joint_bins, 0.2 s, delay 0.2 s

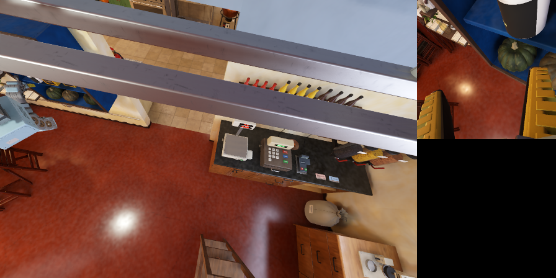R joints 31 14 -34 24 -46 -31 -13, 828 -60 1348, 73 0 -68, -17 -97 -18, 92. Torso joints 513. Base. Camera -1203 -520 2621, 22 -34 -91, -72 -69 9

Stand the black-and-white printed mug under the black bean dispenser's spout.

113 124 139 135 133 134 121 255 128 128 128 128
